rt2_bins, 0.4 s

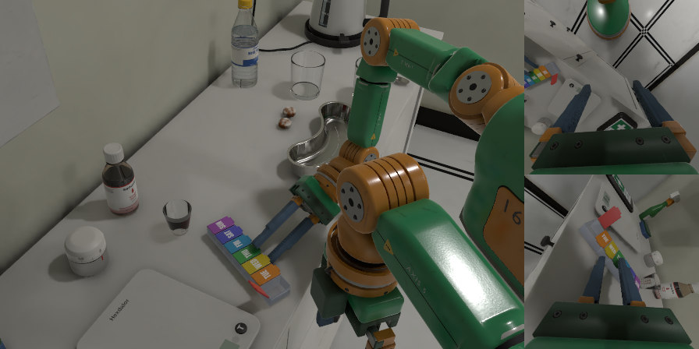R 307 -295 27, 85 34 -40, 53 -50 68, 24. L 328 -3 197, 0 0 -100, 0 100 0, 80. Camera 513 243 699, -25 -71 -66, -95 32 3

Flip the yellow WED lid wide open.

0 128 128 128 160 138 124 180 128 128 128 128 128 128 0
